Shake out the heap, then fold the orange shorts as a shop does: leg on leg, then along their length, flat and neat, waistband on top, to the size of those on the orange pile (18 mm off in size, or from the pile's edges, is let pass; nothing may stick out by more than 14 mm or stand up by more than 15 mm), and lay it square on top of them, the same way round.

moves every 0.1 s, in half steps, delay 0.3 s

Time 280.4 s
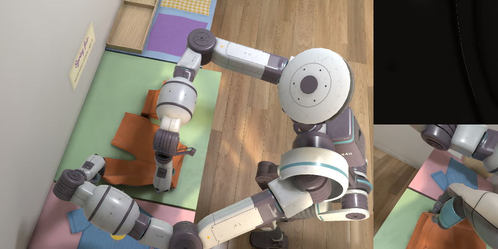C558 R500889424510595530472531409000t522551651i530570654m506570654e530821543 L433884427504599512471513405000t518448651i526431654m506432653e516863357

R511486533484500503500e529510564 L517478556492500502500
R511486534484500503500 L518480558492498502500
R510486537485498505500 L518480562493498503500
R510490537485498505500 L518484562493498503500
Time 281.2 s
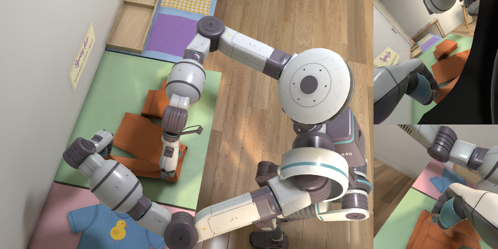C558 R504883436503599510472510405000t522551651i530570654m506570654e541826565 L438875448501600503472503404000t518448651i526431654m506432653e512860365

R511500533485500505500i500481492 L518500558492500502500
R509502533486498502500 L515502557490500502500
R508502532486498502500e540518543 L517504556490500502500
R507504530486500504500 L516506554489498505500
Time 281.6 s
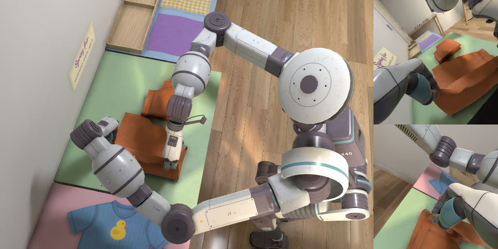C558 R506882443500600498471498404000t521551651i528571654m506570654e549830577 L442873460499600497472497404000t518448651i526431654m506432653e510858372

R509506529486500504500 L515508551489498505500
R508508527488500503500 L514510549490500502500
R507508525488500503500 L513512547492500502500
R506508523488498503500 L512514545491500504500
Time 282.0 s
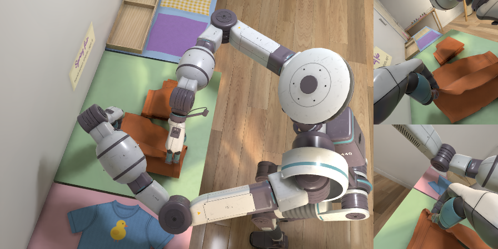C558 R508882449497599488472488405000t522551651i530570654m506570654e557835586 L445874471498599490473490404000t518448651i526431654m506432653e508856380

R506510523488498503500 L512514541491498504500
R506510522490500502500 L512512541493500503500e496490528
R506510522490500502500 L510514537492500502500
R506508517492500502500 L509514533495500503500
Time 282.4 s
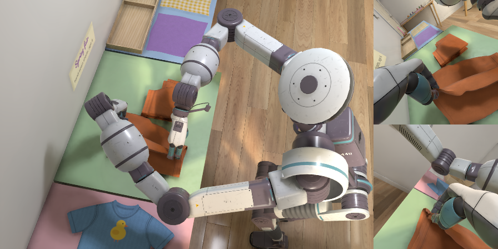C558 R509884453495598480473479406000t522551651i530570654m506570654e565840593 L448876480496598483474482405000t518448651i526431654m506432653e507856387

R505510515492498502500 L509516529495498503500
R504508514492498502500 L507512525495498503500
L506506517
R502502504
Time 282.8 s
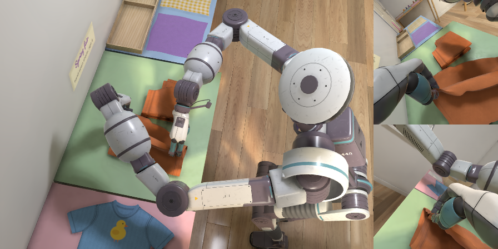C558 R510885457493596473474472408000t522552651i530570654m506570654e572844597 L450879488494597477474477406000t518448651i526431654m506432653e506854393

hold
hold
hold
hold
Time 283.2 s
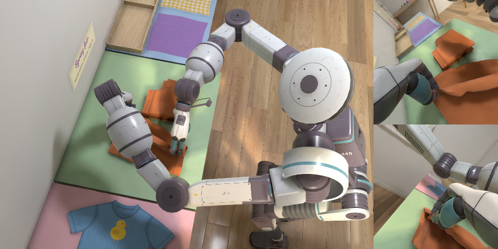C558 R511886459493595470475469408000t522552651i530570654m506570654e575846599 L451880491493597475475474407000t518448651i526431654m506432653e506854396

hold
hold
hold
R502502504 L502502508497500499500
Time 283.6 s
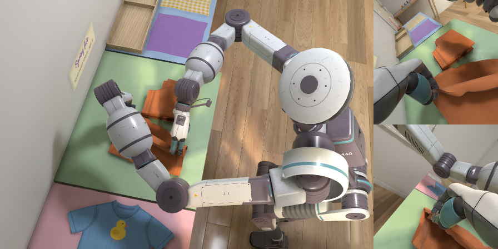C558 R511886459493595470475469408000t522552651i530570654m506570654e575846599 L451880491493597475475474407000t518448651i526431654m506432653e506854396

R502504508496500502500 L505506515496500500500
R501506513495500503500 L507510521495500503500
R502508514495500503500 L508512523495500503500
R504510514495500503500 L510514526492500502500
R505512515494498501500 L508518527492500502500
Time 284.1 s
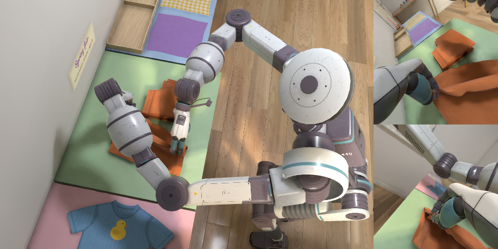C558 R511887459492595469475468409000t522552651i530570654m506570654e576846599 L451881492494596474475473407000t518448651i526431654m506432653e506854398

R503512516492498502500 L509520529493502503500
R501514517492498502500e524510513 L511522528493502503500
R503514516492500502500e523510511 L512524525491500504500
R503514516494500501500e525516511 L509524524490500502500
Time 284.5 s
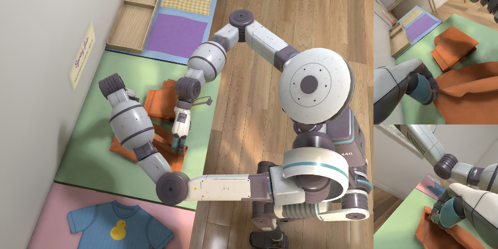C558 R512889462491593465476464410000t522552651i530570654m506570654e580849602 L453884497492595469476468408000t518448651i526431654m506432653e506854403

R505516515494500501500e526520508 L508524523492500502500
R502516514493500503500 L507524521492500502500
R503518512493500503500 L508526518493500503500
R502516510495500503500 L509522515493500503500
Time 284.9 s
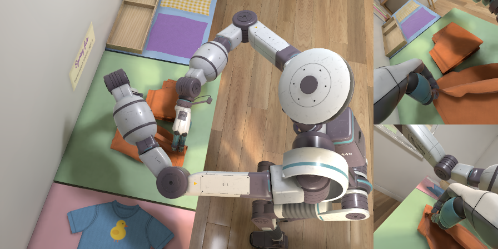C558 R512892466490591460477459412000t522552651i530570654m506570654e585852604 L455889503490592463476461411000t518448651i526431654m506432653e506854408

R502514508496500500500t503524490 L506520513495500503500
R501512506496500500500 L505516511496500502500
L503510507
L501504502498500501500
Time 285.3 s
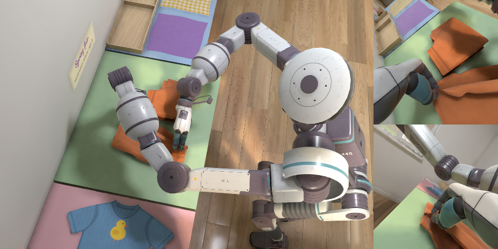C558 R513895468489589456478454414000t522552651i530570654m506570654e590856605 L457894506489590458477456413000t518448651i526431654m506432653e507854413

Rm500491496
hold
hold
hold
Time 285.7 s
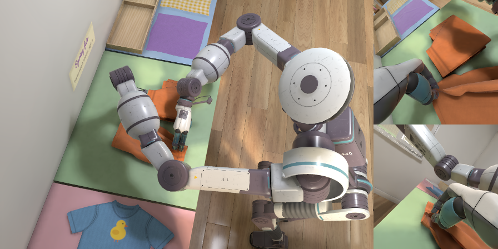C558 R513896468489588454478453415000t522552651i530571654m506570654e592858605 L457896507488589456477455414000t518448651i526431654m506432653e507855415

R502500504i499480492 L501500502
R503502505
R503502507 L502502504
R503502505t502524489 L502502504
R503500505
R503500505 L501500502
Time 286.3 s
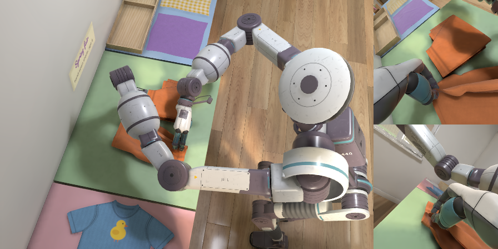C558 R513896469489588454478453415000t523552651i531571655m506568653e592858606 L457896507488589456477455414000t518448651i526431654m506432653e507855415

R503500507 L503500503
R503502507
L502500504t506484494i503516494m501505498
Lt504497499i503506497m500500501
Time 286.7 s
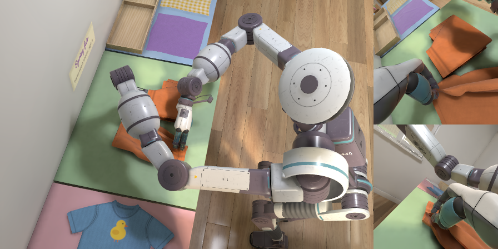C558 R514896470489588454478453415000t523552651i531570655m506568653e593858606 L457896508488589456477455414000t518448651i526431654m506432653e508855416

L500498504t503508502i503497500m500495501
Lm500497501
L502498504t502511502i501493501m500494501
L502500504t501505501i500497500m500498500
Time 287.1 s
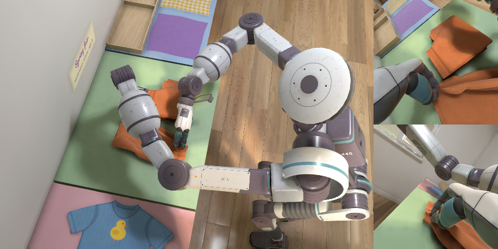C558 R514896471489588454478453415000t523552651i531570655m506568653e594858607 L458896508488589456477455414000t520449651i529431654m506431654e508855416

L502500504t500505500i500495500m500495500
L500500504t500501500i500499500m500499500
L500498504t500504500i500496500m500496500
L501498506t500501500i500498500m500498500
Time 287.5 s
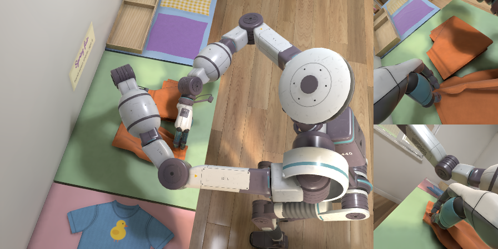C558 R514896471489588454478453415000t523552651i531570655m506568653e594858607 L458896509488589456477455414013t522459653i530426654m506426654e508855417

L502496510t500504500i500495500m500495500
L505494515t500501500i500498500m500498500
L504492518t500504500i500496500m500496500
L504492518t500502500i500499500m500499500
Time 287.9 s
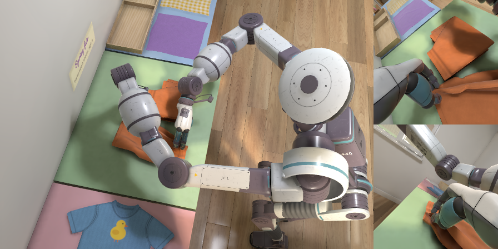C558 R514896471489588454478453415000t523552651i531570655m506568653e594858607 L458896510488589456477455414020t522462653i530422654m506422654e508855417

L502492519t500504500i500497500m500497500
L504492518t500502500
L504482514505502497500
L503472507512504497500e495492489
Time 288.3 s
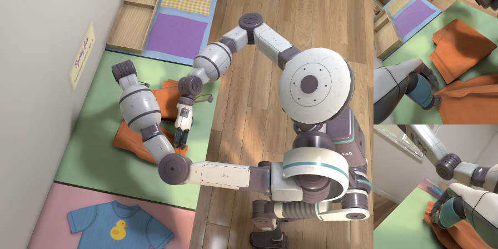C558 R514896471489588454478453415000t523552651i531570655m506568653e594858607 L459894514488589456477455414026t521465653i530419654m506418654e508854421

L502468499514506496500
L503470497514506496500
L504472494512504497500
L506474489511504495500
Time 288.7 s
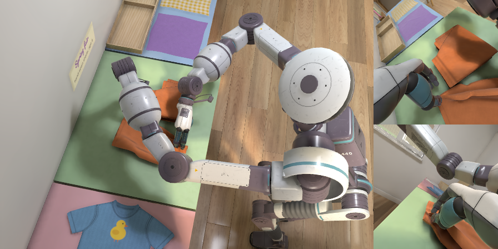C558 R514896471489588454478453415000t523552651i531570655m506568653e594858607 L460890516489591461475459412030t521467653i530417654m506417654e508852422

L507476481511504495500
L507480477511504495500
L506480471511504495500
L507480464509504496500
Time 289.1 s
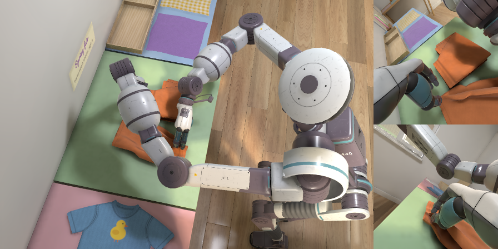C558 R514896471489588454478453415000t523552651i531570655m506568653e594858607 L461884515490594469470467410030t521467653i530417654m506417654e507852417

L509482458509502496500
L509484454511502495500
L511486447511504495500
L509488447509504496500
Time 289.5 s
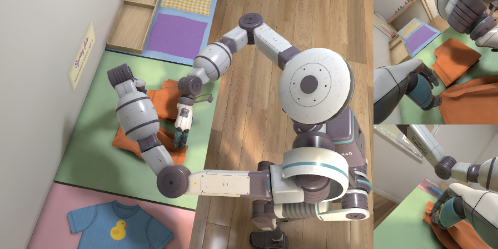C558 R514896471489588454478453415000t523552651i531570655m506568653e594858607 L462880509491597476467475409030t521467653i530417654m506417654e507855410

L506494466505502497500
L503500488
hold
L498498501499500498500
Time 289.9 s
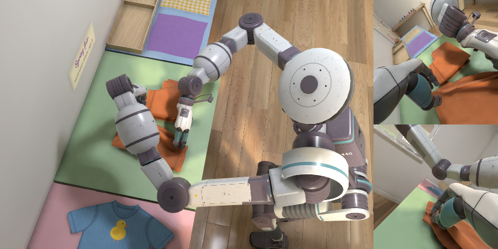C558 R514896471489588454478453415000t523552651i531570655m506568653e594858607 L464877499493598484465482408030t521467653i530417654m506417654e507859398

hold
hold
hold
hold
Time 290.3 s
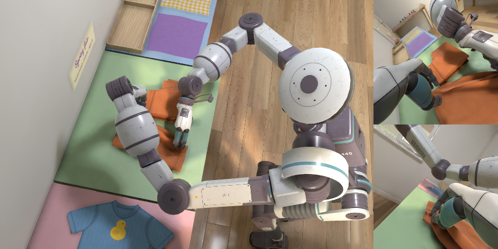C558 R514896471489588454478453415000t523552651i531570655m506568653e594858607 L464877499494598484464483408030t521467653i530417654m506417654e508860397

R499498503t502522491i498482493m501493497
Rt501511496i498489496m500497499
R501496502t499496501i499499499m500503501
Rt499493502i500501500
R501496502t499489502i500505500m500507501
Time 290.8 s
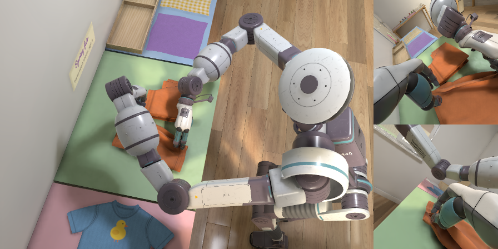C558 R514896471489588454478453415000t522552652i531570655m506568653e594858607 L464877499494598484464483408030t521467653i530417654m506417654e507859397

Rt500493501i500503500m500503500
R499496503t500495500i500504500m500504500
Rt500500499i500501500m500501500
R501496502t500497500i500504500m500503500
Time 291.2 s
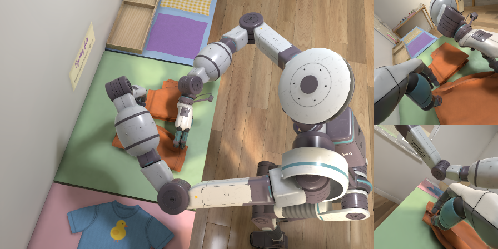C558 R514896471489588454478453415007t521545653i530572655m506572654e595858607 L464877499494598484465483408030t521467653i530417654m506417654e507859397

R501498502t500499500i500501500m500501500
R502496508t500495500i500504500m500504500
R504496514t500498500i500501500m500502500
R505496515t500495500i500504500m500504500
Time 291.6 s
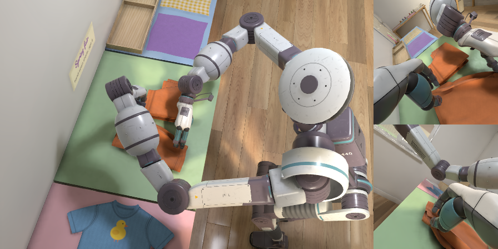C558 R514895472489588454478453415016t521540653i530576654m506576654e595858607 L464877499494598484464483408030t521467653i530417654m506417654e507859397

R505498515t500499500i500502500m500501500e510490508
R505498515t500496500i500504500m500504500 Le499496494
R504496518t500499500i500501500m500501500
R505496515t500497500i500502500m500503500 L500500500
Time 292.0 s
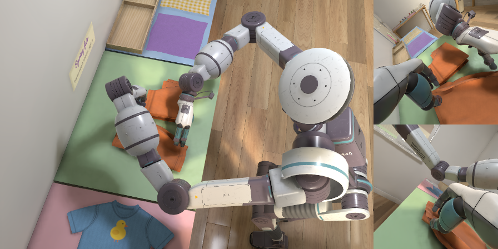C558 R515894474489588454478453415023t521536653i530579654m506580654e597857608 L464877499494598484464483408030t521467653i530417654m506417654e507859397

R505496515
R504486514504502500500
R504472514508504498500i500501500
R505464511512504497500
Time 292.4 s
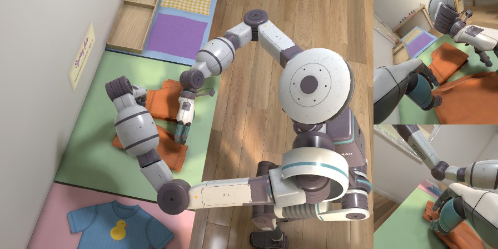C558 R516894477489588454478453415027t521534653i530582654m506582654e600855610 L464877499494598484464483408030t521467653i530417654m506417654e507859396

R505466511511506495500
R505466511511506495500
R504466514510506498500
R504466514510506498500
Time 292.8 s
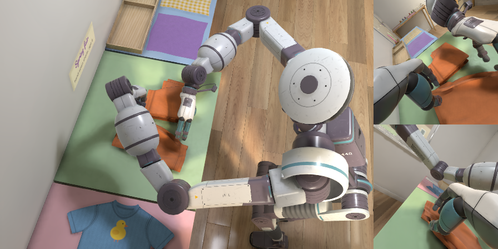C558 R517888480489591460475458413030t521533653i530583654m506583654e601851611 L464877499494598484464483408030t521467653i530417654m506417654e507859396

R504466514510506498500e501464506
R504466514509504496500
R503466516511504495500
R503468516511506495500
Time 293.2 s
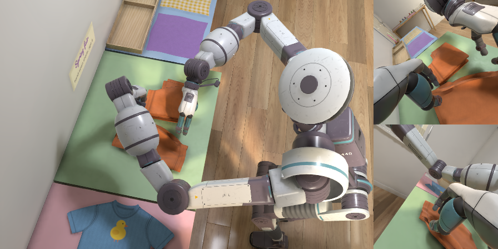C558 R518882484489594467470465411030t521533653i530583654m506583654e601845613 L464878499494598484464483408030t521467653i530417654m506417654e507859396

R503470516510506498500
R502482510
R502492504
hold
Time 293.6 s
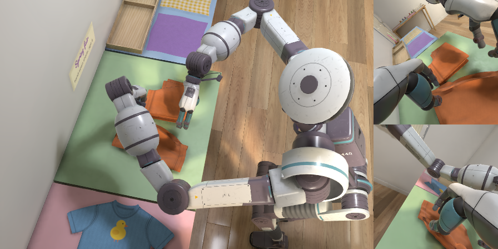C558 R518875487491596474466472410030t521533653i530583654m506583654e601838614 L464878499494598484464483408030t521467653i530417654m506417654e507859396

hold
R486502493502502499500t501501500i500499500m500499500 L501500493502500499500
R473502488504504498500t501502500m500498500 L500500485504502498500i500501500m500501500
R463504482505506497500t501503500m500499500 L497504479507502497500
R458506480506508495500t501507498i500497499m500498499e451488481 L496506478507502497500t500499500
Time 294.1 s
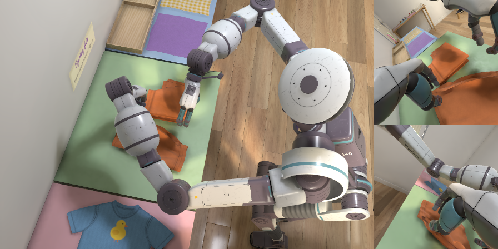C558 R519874488491597475465474410030t521533653i530583654m506583654e601837614 L464878499494598484464483408030t521467653i530417654m506417654e507859396

R455508479507508497500t500501500i500498500m500498500e447490476 L500506476509502496500t500497500i500501500
R453510480507508497500t500503500i500498500e445492472 L502508475509504496500t501493499i500503500m500501500
R454516477507510497500t499497501i500501501m500500501 L499514474509504496500t500499500i500501500m500501500
R452518478509510496500t499501500i500498500m500497500 L498516477509504496500t500497499i500503499m500502499
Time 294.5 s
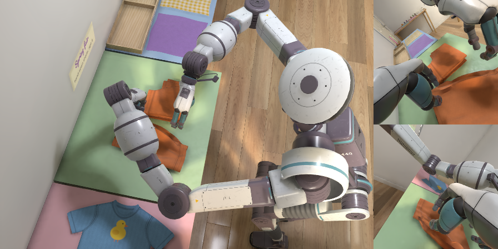C558 R512875485492597479461478411025t522536653i530582654m506582654e593836611 L464878495495599488463487408029t521467653i530418654m506417654e508861393

R455524479509510496500t500503499m500498499 L501520478511504495500t500502500i500501500m500501500
R459526482510512498500t501510497i500493498m500496498 L502522479511504495500t500499500
R463528482510512498500t500501500i500498500m500498500 L501524482511504495500t500495499i500504499m500501500
R467528482509512496500t500499501m500500501 L502526486511504495500t500500501i500501500m500502500
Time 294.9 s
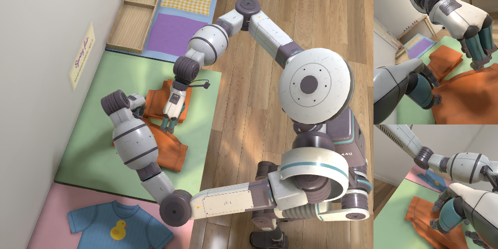C558 R503877481494599485455484412023t521537653i530581655m506580655e582835605 L464880491498600494461494408023t522463653i530420654m506419654e510865387

R472532487509510496500t500506499i500496499m500498500 L501528488511504495500t500499500i500501500m500501500
R477532489508510498500t500498501i500499500m500499500 L503528492509504496500t500496499i500503499m500502499
R482532491506508499500t500498501m500501500e479500483 L502528495507502497500t500501500i500499500m500499500
R489532494505506497500t500502500i500498500m500499500 L504528498505502497500t500498500i500501500m500501500
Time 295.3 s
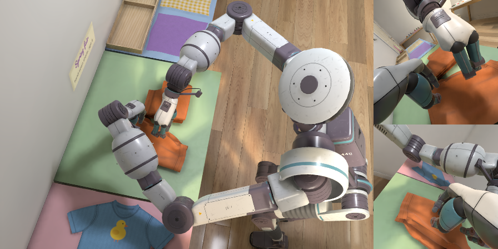C558 R495883478497600492447491415016t522541652i530577654m506577654e573836599 L465885487501600502458502409018t522460652i530423654m506420654e513871383

R491530495t500499501i500501501m500499501 L504530500t500495499i500502500m500502500
R494534496t500501500i500501500m500500501 L504532500t501490497i500506498m500503499
R495534498t500508498i500495499m500497499 L503532501t500504501i500497501m500499501
R499530498t499500500i500499500m500498500 L502526504i500496501m500499501
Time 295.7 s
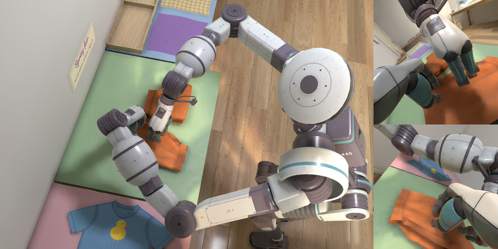C558 R491890476499600497442496418014t522541653i530575654m506577654e568836596 L465891486504600508456508410018t522460652i530423654m506420654e515876381

R503516503t500502499i500499499m500498499 L503516507
R506504508t500495501i500502501m500500501 L504506509
R509500514t500497501 L505500511
R509500515 L508500512
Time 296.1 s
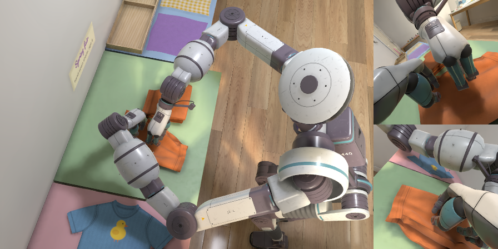C558 R490896475499600497442497419006t522546652i530572654m506574654e568840594 L466897487504600508456509411017t522459652i530423654m506421654e517879381

R510502517 L509502514
R511502519 L508502516
R514502520 L508502518
R514502520e521492517 L508502518e496496506
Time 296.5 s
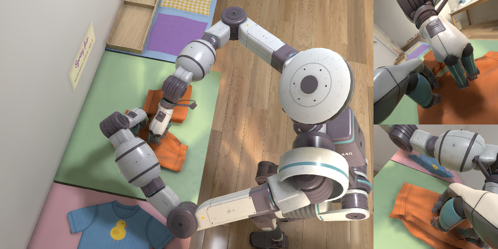C558 R492897477499600497442497419012t521542653i530574655m506574655e570840596 L467898489504600508456509411020t522462653i530422654m506421654e517879382

R516502519 L508502518
R513504518 L508502516
R512504516 L507504515
R511504515 L506504513
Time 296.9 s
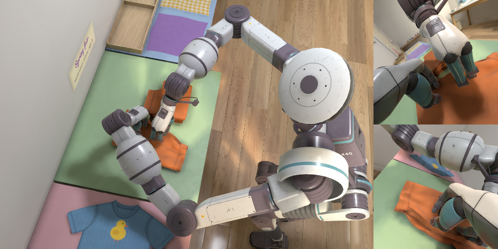C558 R494897481499600497442497418012t521542653i530574655m506574655e574840599 L469898492504600508456509411020t522462653i530422654m506421654e517880384

R510504513 L505504511
R508504512 L506504508
R503506507 L504506505
R501506502 L501508502
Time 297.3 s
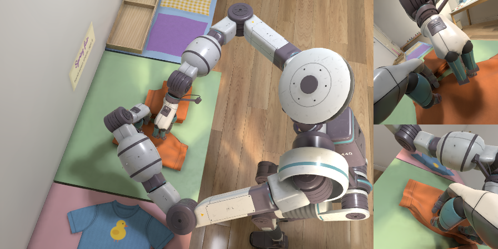C558 R497898485499600497442497419012t521542653i530574655m506574655e577840602 L470899495504600508456509411020t522462653i530422654m506421654e516880385

R500508500 L500508500
R500508500 L500508500
hold
hold
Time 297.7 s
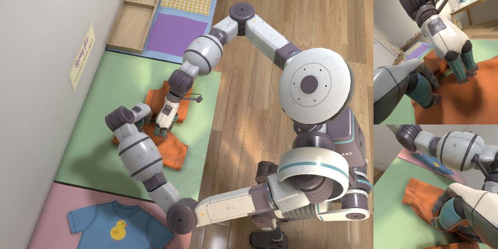C558 R498899486499600497442497418012t521542653i530574655m506574655e579840603 L471900496504600508456509411019t522462653i530422654m506422654e517880386

hold
R500502500 L500504500
R500504500
R500506500 L500506500
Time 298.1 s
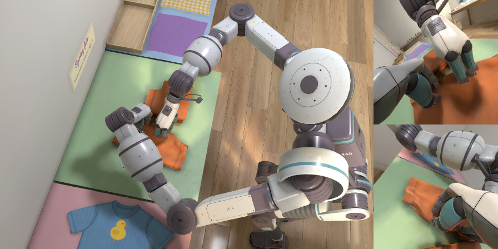C558 R498900486499600497442497418012t521542653i530574655m506574655e579841603 L471901496504600508456509411019t522462653i530422654m506422654e517881386

Rm500500499 Lm499499500
R500504500
L498504501t500501500
hold
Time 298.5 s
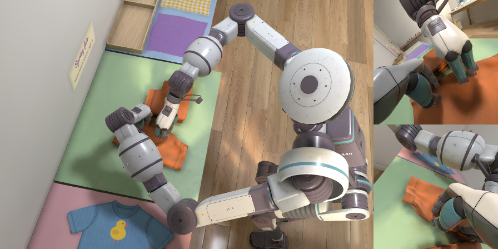C558 R498901486499600497442497418012t521542653i530574655m506574655e579841603 L471901496504600508456509411019t522462653i530422654m506422654e517881386

Lm500499501
Ri499501500 Lm501499501
R498494501 L500498500t499501501
R498480501m500501501 L500484500
R500466500 L498470501
R502458499e499476503 L497462499m500501500
